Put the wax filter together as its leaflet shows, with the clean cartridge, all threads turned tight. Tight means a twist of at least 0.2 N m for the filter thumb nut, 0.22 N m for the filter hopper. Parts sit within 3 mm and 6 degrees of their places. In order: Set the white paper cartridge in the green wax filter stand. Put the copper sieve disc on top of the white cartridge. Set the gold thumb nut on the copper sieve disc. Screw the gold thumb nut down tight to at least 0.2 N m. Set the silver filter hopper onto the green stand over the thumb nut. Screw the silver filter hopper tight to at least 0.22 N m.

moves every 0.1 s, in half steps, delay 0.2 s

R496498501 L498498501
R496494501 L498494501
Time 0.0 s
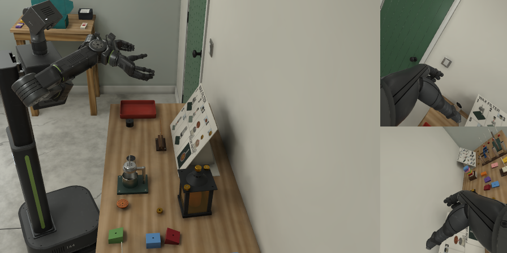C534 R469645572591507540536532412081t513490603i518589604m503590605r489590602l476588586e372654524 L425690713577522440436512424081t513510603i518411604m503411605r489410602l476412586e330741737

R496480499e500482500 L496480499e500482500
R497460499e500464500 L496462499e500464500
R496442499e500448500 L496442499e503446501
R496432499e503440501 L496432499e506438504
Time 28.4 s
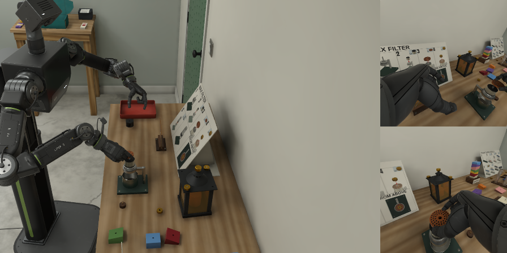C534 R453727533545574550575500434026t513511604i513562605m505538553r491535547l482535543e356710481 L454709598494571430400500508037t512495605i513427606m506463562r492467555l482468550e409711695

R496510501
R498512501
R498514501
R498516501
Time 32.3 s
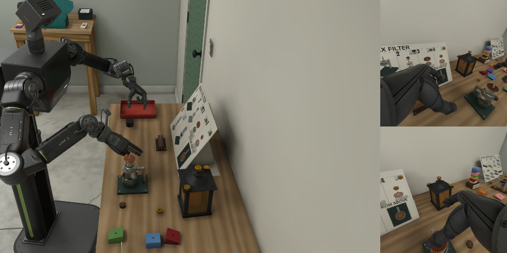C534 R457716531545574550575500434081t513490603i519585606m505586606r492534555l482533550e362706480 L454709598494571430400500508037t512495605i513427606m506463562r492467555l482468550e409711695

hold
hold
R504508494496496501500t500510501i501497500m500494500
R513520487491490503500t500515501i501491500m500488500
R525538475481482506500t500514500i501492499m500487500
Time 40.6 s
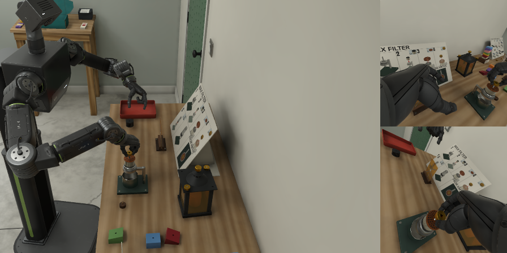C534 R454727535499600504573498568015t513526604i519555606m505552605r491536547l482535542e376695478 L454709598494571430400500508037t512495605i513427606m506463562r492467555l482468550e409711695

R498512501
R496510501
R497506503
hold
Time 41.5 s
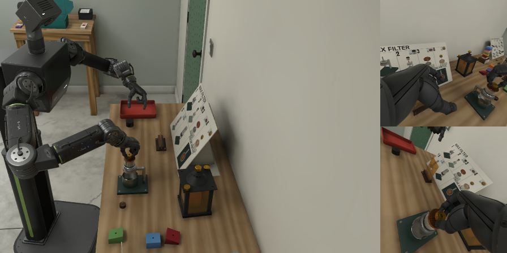C534 R454730535499600504574498567016t512525604i519555605m505552605r491536547l482535542e375696478 L454709598494571430400500508037t512495605i513427606m506463562r492467555l482468550e409711695

R494500502498604501500
R495500504499620498500e530520519
R497498503499612498500e544502517
R498498505501592496500e556460509
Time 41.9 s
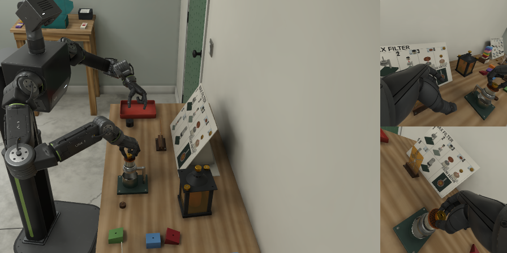C534 R453730535499600503594499535015t512526604i519555605m505553605r491536547l482535542e374696478 L454709598494571430400500508037t512495605i513427606m506463562r492467555l482468550e409711696

R498498507499572498500e568406500
R498498507499562498500e574366500
R498500505500560500500e584338516
R497500503501568502500t508524491e592322540 Le500500500
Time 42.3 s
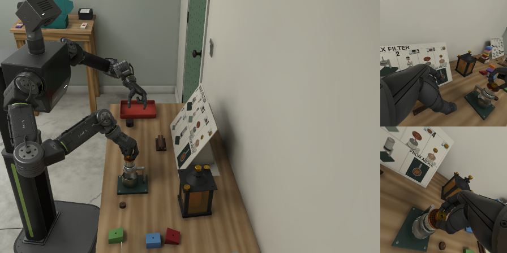C534 R453730535502600503598498481015t510526604i519554605m505553605r491536547l482535542e381692479 L454709598494571430400500508037t512495605i513427606m506463562r492467555l482468550e409711695

R496498501499578503500e598314570
R497498497497584503500t512523491i499487495m500485494e597326598
R497498497494598502500e596342626
R497498497494618502500e591364649
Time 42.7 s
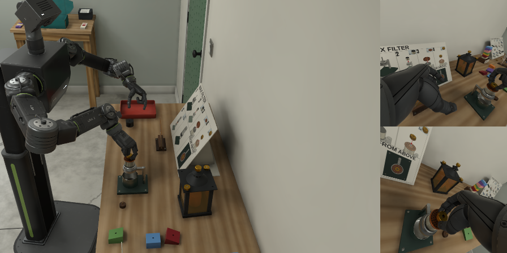C534 R453730536503600504586499448015t506527603i519554605m505555605r491536547l482535542e395666483 L454709597494571430400500508037t512495605i513427606m506463562r492467555l482468550e409711696

R498498501496634501500e583392662
R501496502496644501500e570424656
R501496504496634499500e553452636
R501498504496610499500e537470608
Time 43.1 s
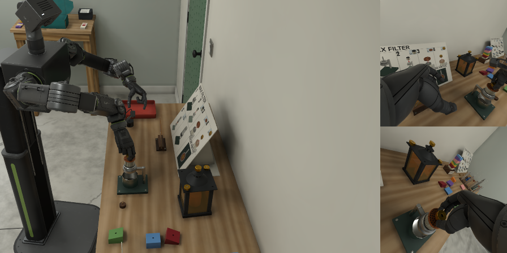C534 R453730536503600501542500409015t512526604i521555605m506553605r491536547l482535542e409644504 L454709598494571430400500508037t512495605i513427606m506463562r492467555l482468550e409711696

R501498504497576499500i497485495m499489495e523484574
R501498502500544500500
hold
R500498500
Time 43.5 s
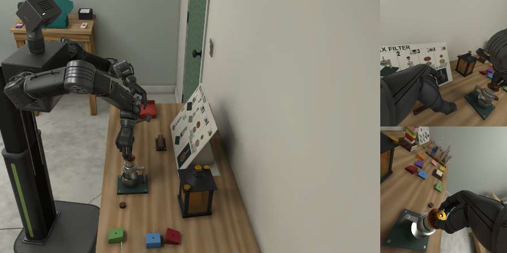C534 R453730536503600497480498402015t513526604i521555605m505553604r491536547l482535542e416637522 L454709598494571430400500508037t512495605i513427606m506463562r492467555l482468550e409711695

hold
hold
R500498500500494500500t504518493i498488496m500492496
R500498500500484500500t501506498i499496499m500497499
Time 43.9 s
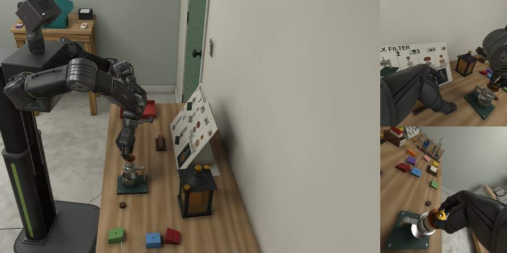C534 R453730536503600497471498404015t514526604i520555605m505553604r491536547l482535542e417637523 L454709598494571430400500508037t512495605i513427606m506463562r492467555l482468550e409711695

R500498500500464500500t500499500i500501500m500501500
R500498500501442502500t500499500i500501500m500501500
R500498500501410502500t500499500i500502500m500502500e477484463
R499498498501382502500t500498500i500502500m500502500e465490434
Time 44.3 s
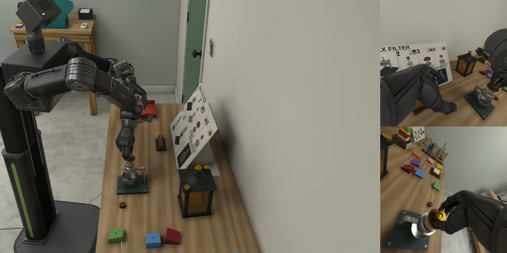C534 R453730536503600498482498402019t514524604i520557606m505554605r491536547l482535542e416636523 L454709598494571430400500508037t512495605i513427606m506463562r492467555l482468550e409711695

R497498499501364502500t500495500i500504500m500504500r500499501l500500501e453502404
R496498499501356502500t499495500i500503500m500505500l501498502e440520381
R494498500501354502500i500501500m500503500r500499505l500499504e424536363
R496498499501352502500t499499500r500499504l500499503e409552356
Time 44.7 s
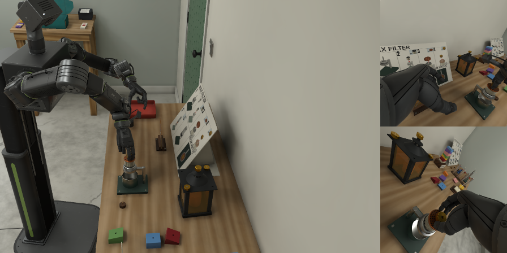C534 R454730536502600500543499410026t514520604i520560606m505558605r491535547l482535543e412634515 L454709598494571430400500508037t512495605i513427606m506463562r492467555l482468550e409711696

R496498499500352500500e396564362
R497498499500352500500r500500504l501499504
R497498497500358500500r500500504
R497496497500366500500
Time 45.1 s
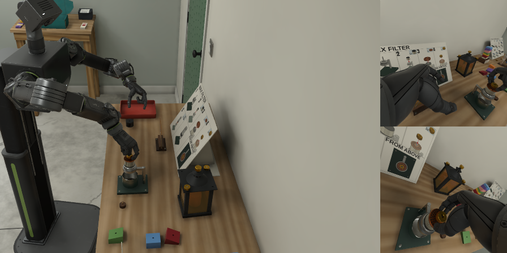C534 R453730536499600501595501469029t513518604i520560606m505560605r491534551l482533546e399640494 L454709598494571430400500508037t512495605i513427606m506463562r492467555l482468550e409711696

R499496498501378497500
R501494497503392497500e472536474
R506494498502402495500e481550475
R506496500503402497500e495576479
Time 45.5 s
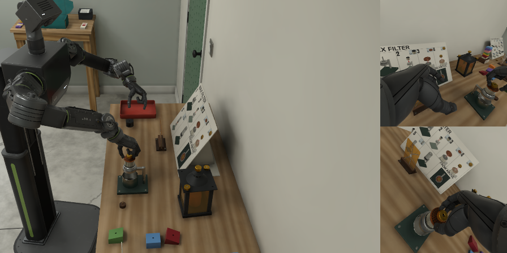C534 R452730535497600499591503541029t513518604i520560606m505560605r491534555l482532550e386648482 L454709598494571430400500508037t512495605i513427606m506463562r492467555l482468550e409711695

R504496501504390499500
R500496500504376501500
R499494503506362500500
R498494505506356500500
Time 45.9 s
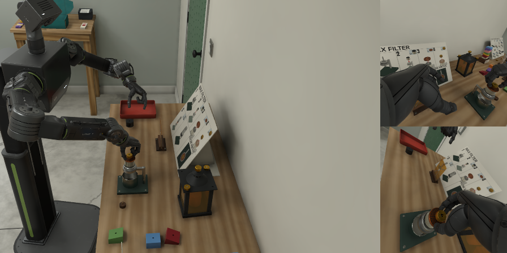C534 R453730535498600497556503583029t513518604i520560606m505560605r491534555l482532550e384657478 L454709598494571430400500508037t512495605i513427606m506463562r492467555l482468550e409711695

R498496507506352500500e597524562
R498496507504358501500e601510573
R498498507504378501500e592486577
R499498504501406502500e576466574
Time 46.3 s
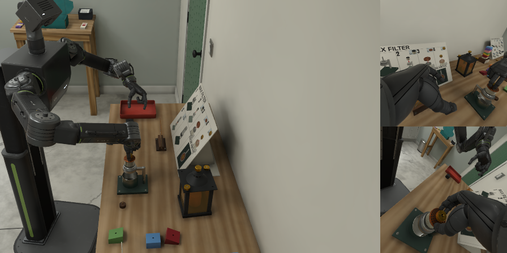C534 R454730535500600499481501598029t513518604i520560606m505560605r491534555l482532550e394665483 L454709598494571430400500508037t512495605i513427606m506463562r492467555l482468550e409711695

R499496503500442500500e550460555
hold
R497496499498490501500
hold
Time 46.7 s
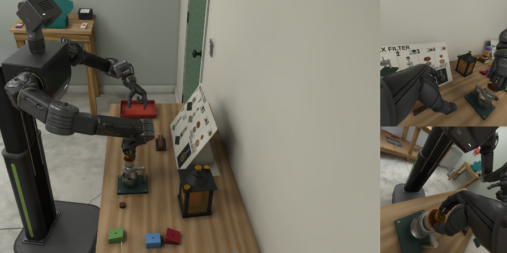C534 R454730536500600501438499579029t513518604i520560606m505560605r491534555l482532550e406661493 L454709598494571430400500508037t512495605i513427606m506463562r492467555l482468550e409711695

hold
R499500498498502501500i500498499
R499502498497504499500t500506500i500494499m500494500
R497500499497508499500t500511500i500495500m500490500
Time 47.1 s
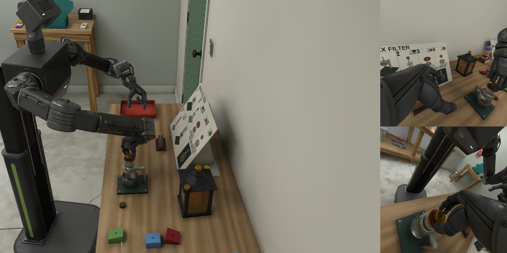C534 R454729535500600500435500576029t513518604i520560606m505560605r491534555l482532550e407659495 L454709598494571430400500508037t512495605i513427606m506463562r492467555l482468550e409711695

R497500499499516498500i500499500m500496500
R497500499500534500500t500503500i499502500m500501500
R497500499500556500500t501504498i499497499m500496498
R496500499500586500500t502510496i499492498m500492497r500500498l500501498e443516445
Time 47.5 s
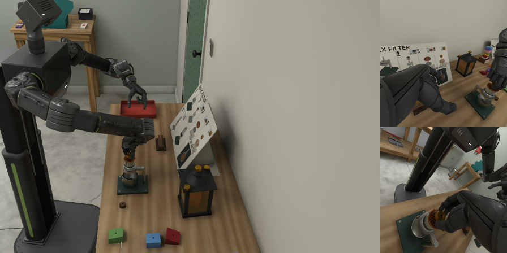C534 R454729535500600499439501579019t512525605i520557605m505556606r491534555l482532550e407659494 L454709598494571430400500508037t512495605i513427606m506463562r492467555l482468550e409711695

R496500499500614500500t503516494i499490498m500489496l501500498e421530430
R495498498500634500500r500500498l501500498
R495498498501642497500r500500498l501500498
R495498498501640497500r500500498e416498451
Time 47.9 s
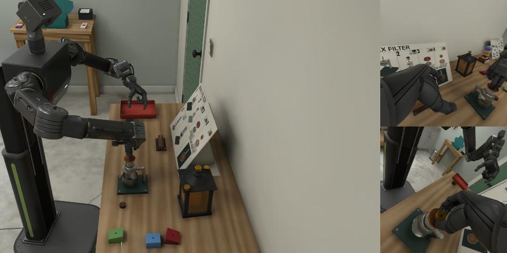C534 R454730535499600498482502598016t512526604i520556605m505554605r492534553l482533548e399661487 L454709598494571430400500508037t512495605i513427606m506463562r492467555l482468550e409711696

R496498499501634497500r500500498l500500498
R494500502503628497500e452490478
R495500504503622497500t502514496r500500498l500500498e467508484
R495498504503620497500e478530486
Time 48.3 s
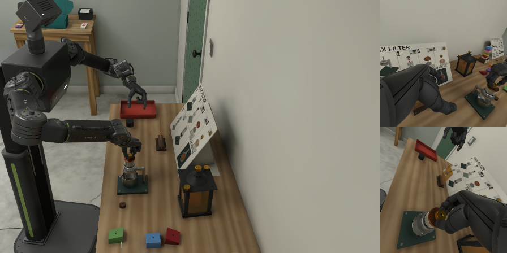C534 R454730535498600497555503583016t513527603i520557605m505554605r492534551l482533546e385661478 L454709598494571430400500508037t512495605i513427606m506463562r492467555l482468550e409711696

R497498503503628497500
R499498503501638496500r500501498l500501499
R499498503498644494500e566508532
R499498504498648494500e594486553
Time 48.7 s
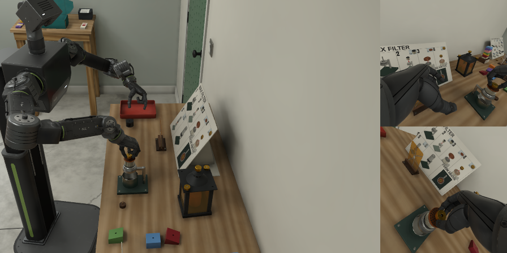C534 R453730535496600500595503531016t512527604i520556605m505554605r492534549l482533545e381663476 L454709598494571430400500508037t512495605i513427606m506463562r492467555l482468550e409711695

R500498506498648494500e616448581
R500500506497646497500e629396619
R501498502495646498500e623366650
R502496499493648498500t505515495r500501499l500501499e608372668
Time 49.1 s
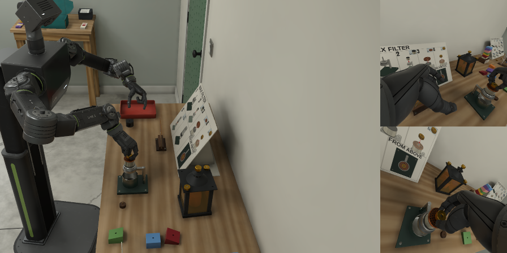C534 R453730535498600503588503453016t512526604i520556605m505554605r492535548l482534544e393662482 L454709598494571430400500508037t512495605i513427606m506463562r492467555l482468550e409711695

R502496499493648498500e585402663
R502496499494642500500e563430648
R502496499496622499500e546454622
R502496499497594499500m500493498e530470593
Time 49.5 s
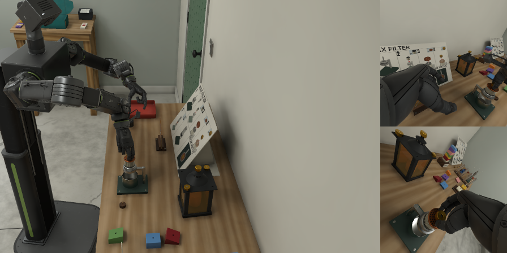C534 R453730536500600502528502404016t512526604i520555605m505554605r492536547l482535543e410643505 L454709598494571430400500508037t512495605i513427606m506463562r492467555l482468550e409711695

R502496499497558499500
hold
hold
hold
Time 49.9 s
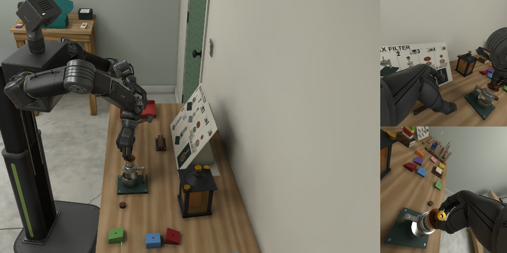C534 R453730536501600501479501402017t512525604i520555605m505554605r492536547l482535543e416637520 L454709598494571430400500508037t512495605i513427606m506463562r492467555l482468550e409711695

hold
R501498497500494500500t505515495i499493498
R501498497500486500500t502507498i499497499m500497499
R501498497500466500500t500499500i500501500m500501500
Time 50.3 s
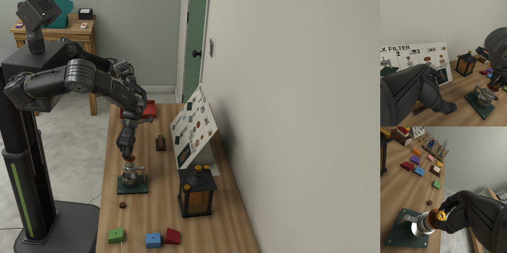C534 R453730536501600500476501403017t512525604i520555605m505554605r492536547l482535543e416637522 L454709598494571430400500508037t512495605i513427606m506463562r492467555l482468550e409711695

R501498497500442500500t500499500
R499498498500410500500t500499500i500502500m500502500e476484466
R497498499500382500500t500499500i500502500m500502500e465490440
R496498499500366500500t500497500i500504500m500503500e453502410
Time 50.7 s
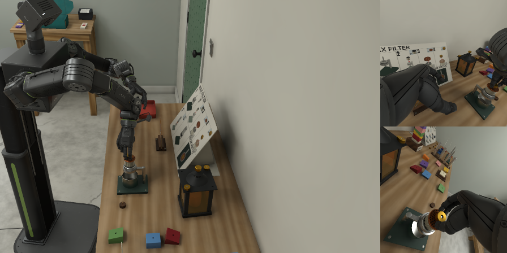C534 R454730535500600501497501400021t512523604i520556605m505556606r492536547l482535543e415636521 L454709598494571430400500508037t512495605i513427606m506463562r492467555l482468550e409711695

R493498498500356500500i500502500m500503500e440520385
R494500500502354499500e423544361
R494500500502352499500t500499500m500502500r500500501l500500501e406578348
R496500499501354497500l500500502e389600348
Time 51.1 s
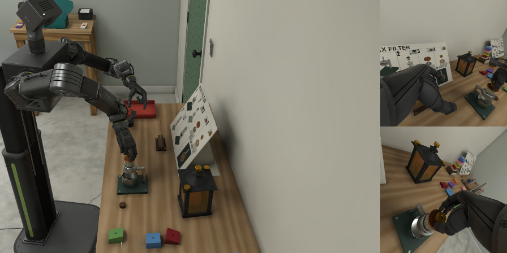C534 R454730535499600501564501423027t512520604i520560605m505559606r492536547l482535543e408635509 L454709598494571430400500508037t512495605i513427606m506463562r492467555l482468550e409711696

R497498497501354497500r500498505l500499502e382608365
R496498495501358497500r500499503l501498505e393600397
R498498494503362497500l500499503e418568433
R501496496502370495500t501499500r500500502l500500503e449546462
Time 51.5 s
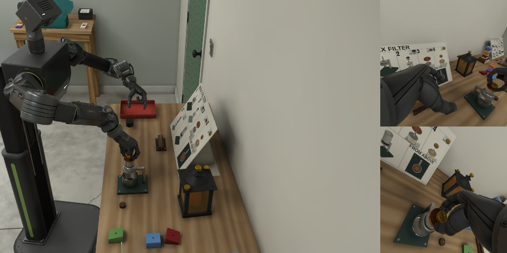C534 R453730536497600500600503493028t512519604i520560605m505560606r492534550l482534545e393647486 L454709598494571430400500508037t512495605i513427606m506463562r492467555l482468550e409711695

R505494496504380494500l500500501e474542479
R506494498504386494500l501500502e494554489
R504496499506378498500r500500502e514566497
R503496501506366498500
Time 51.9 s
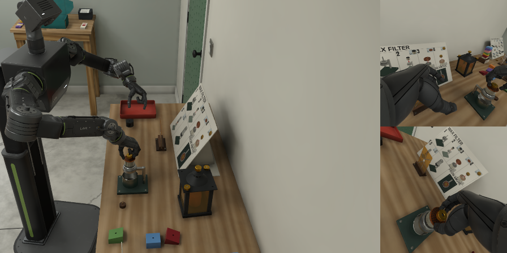C534 R453730535497600498585504553029t513518604i520560605m505561606r492534552l482533548e382657478 L454709598494571430400500508037t512495605i513427606m506463562r492467555l482468550e409711695

R499496504506358500500r500500502
R500496506506354500500i500499500e584528548
R500496506506352500500e598512564
R500496506504356501500i500499500e602496575
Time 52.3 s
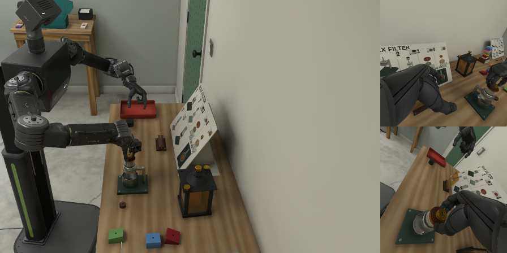C534 R454730534499600497522503598030t513518604i520561605m505561606r492534555l482533550e387666478 L454709598494571430400500508037t512495605i513427606m506463562r492467555l482468550e409711696

R498496507503376503500e592474578
R498494505501404502500e580444579
R499494503501440502500e555444562
hold
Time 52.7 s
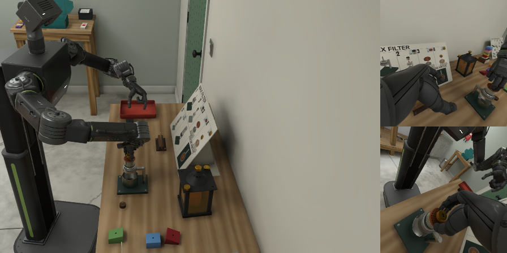C534 R454730535500600500449500586030t513518604i520560605m505561606r492534555l482533550e401667488 L454709598494571430400500508037t512495605i513427606m506463562r492467555l482468550e409711695

hold
hold
hold
Ri500499500m500499500
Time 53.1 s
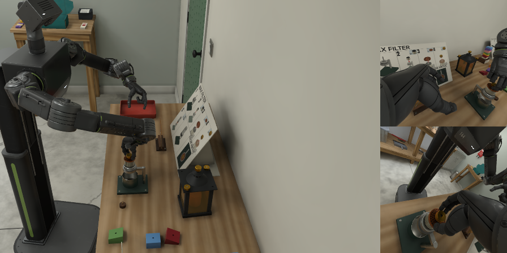C534 R454730535500600500434500575030t513518604i520560605m505561606r492534555l482533550e408660495 L454709598494571430400500508037t512495605i513427606m506463562r492467555l482468550e409711695

R496498501500502500500t500506500i500494500m500493500
R496498501499504498500t500511500i500490500m500492500
R496498501499510498500t500505499i500498499m500498499
R498498501500516500500t501507497i499497498m500497497r500500498l500500498
